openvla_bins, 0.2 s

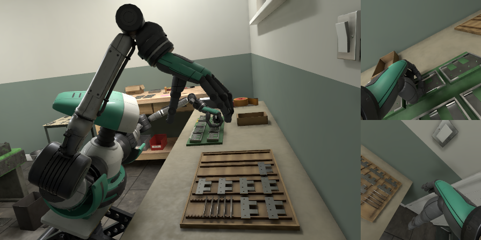R 36 -7 535, 12 96 25, 98 -7 -19, 96, tips 15 -12 123, 21 106 124, 4 106 125, -13 107 122, -28 104 102. L 200 46 1448, 20 98 -5, -94 20 29, 0, tips 18 -40 106, 19 -55 108, 7 -44 64, -10 -42 58, -22 -41 53. Base. Camera 1304, -13 -96 -25

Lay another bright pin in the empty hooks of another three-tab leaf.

128 128 128 128 128 128 255 128 128 128 128 128 128 128 128 128 128 128 128 128 128 128 129 129 128 128 128 128 0 128 128 128 128 128 128 128 128 128 128 128 128 128 128 128 128 128 128
